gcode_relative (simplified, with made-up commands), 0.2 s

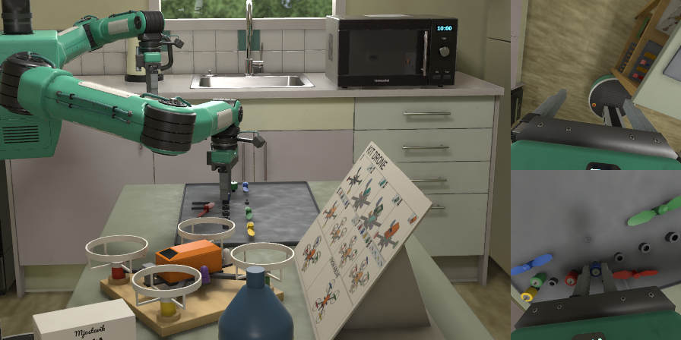R 539 -208 820, -1 0 -100, -41 -91 1, 21. L 417 277 1023, 0 0 -100, 0 -100 0, 110. Base. Camera 158 -2013 1341, 24 94 -24, 97 -25 -1

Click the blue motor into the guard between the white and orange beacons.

T1 G91 G1 X0.3 Y1.0 Z13.1 A0.0 B0.0 C0.0 S8.6
